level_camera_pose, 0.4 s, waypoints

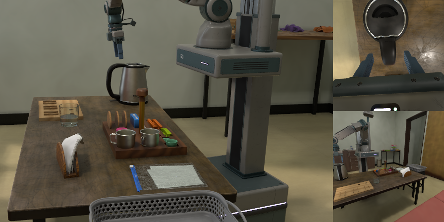R -218 278 2064, 12 99 4, 34 0 -94, 65. Base. Camera 512, 1 26 97, 100 -4 0
R446570766512599504534500406065 B500500500

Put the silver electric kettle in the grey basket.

R448591767
